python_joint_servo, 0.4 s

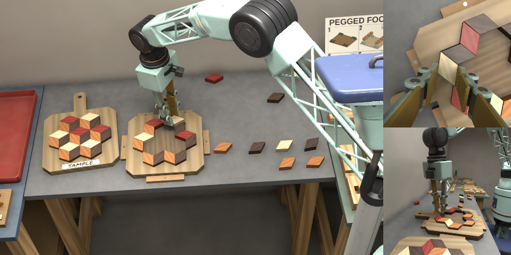R joints -47 50 76 -2 61 -12, 652 641 861, -6 -11 -99, -87 50 0, 33. Torso joints 23. Base. Camera -634 521 2285, 65 3 -76, -3 -100 -6
arm.servo_j([-0.812, 0.870, 1.326, -0.036, 1.063, -0.216])
arm.gripper.move(0.033)
torso.move(0.023)
base.move(0.000, 0.000, 0.000)

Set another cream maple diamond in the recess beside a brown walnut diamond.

arm.servo_j([-0.808, 0.877, 1.337, -0.030, 1.046, -0.224])
arm.gripper.move(0.024)
